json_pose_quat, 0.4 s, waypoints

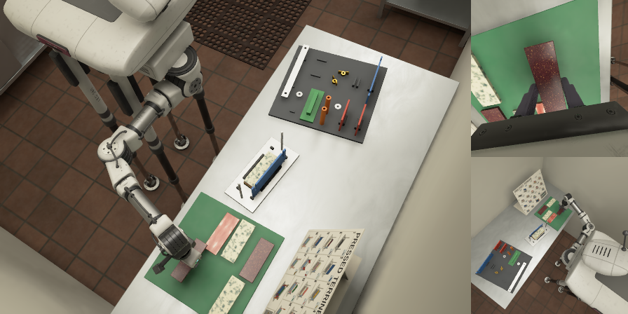R 565 -495 61, 0 -1 -100, -100 4 0, 45. Base. Camera 964 -615 1416, -30 33 -89, 85 53 -9
{"arm": {"position": [0.565, -0.495, 0.061], "rotation": [0.003, 0.695, -0.719, 0.004], "gripper": 0.045}, "base": [0.000, 0.000, 0.000]}

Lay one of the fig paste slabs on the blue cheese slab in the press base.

{"arm": {"position": [0.477, -0.351, 0.075], "rotation": [0.004, 0.686, -0.728, 0.001], "gripper": 0.044}}
